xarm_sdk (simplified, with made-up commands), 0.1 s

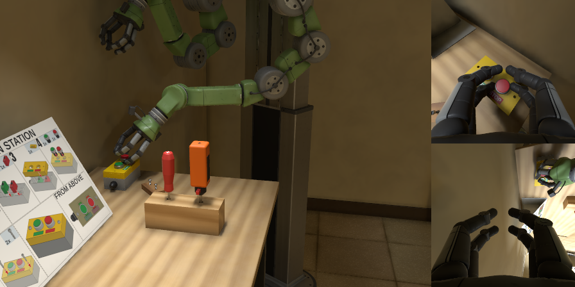R 480 -195 405, 64 -5 -77, -29 91 -29, 18, tips 18 -17 147, 18 17 146, -18 17 147, -18 -17 147. L 546 -73 85, 71 -25 -66, -33 -94 1, 4, tips 18 11 143, 18 -9 145, -18 -20 146, -18 20 146. Base. Camera 1309 1132 579, -66 -68 -31, -72 70 0
right.set_servo_cartesian([479.8, -195.3, 405.3, -159.1, 34.5, -150.1])
right.set_gripper_position(122)
right.move_thumb(18.4, -17.0, 146.8)
right.move_index(18.4, 17.0, 146.4)
right.move_middle(-18.4, 17.0, 146.7)
right.move_ring(-18.4, -16.5, 146.8)
left.set_servo_cartesian([546.3, -73.0, 84.6, 179.4, -48.5, -18.7])
left.set_gripper_position(27)
left.move_thumb(18.5, 11.3, 143.3)
left.move_index(18.4, -8.7, 144.6)
left.move_middle(-18.4, -20.4, 145.8)
left.move_ring(-18.4, 19.9, 146.1)
base.move(0.0, 0.0, 0.0)

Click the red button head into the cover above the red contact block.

right.set_servo_cartesian([480.6, -195.3, 405.2, -159.3, 34.5, -150.2])
right.set_gripper_position(124)
right.move_thumb(18.4, -16.9, 147.0)
right.move_index(18.4, 17.3, 146.5)
right.move_middle(-18.4, 17.4, 147.0)
right.move_ring(-18.4, -16.9, 146.9)
left.set_servo_cartesian([545.5, -71.8, 76.4, 179.6, -48.0, -18.8])
left.set_gripper_position(0)
left.move_thumb(18.5, -5.7, 134.3)
left.move_index(18.4, 14.3, 130.6)
left.move_middle(-18.4, 11.6, 131.8)
left.move_ring(-18.4, -11.1, 132.1)
base.move(0.0, -0.1, 0.0)
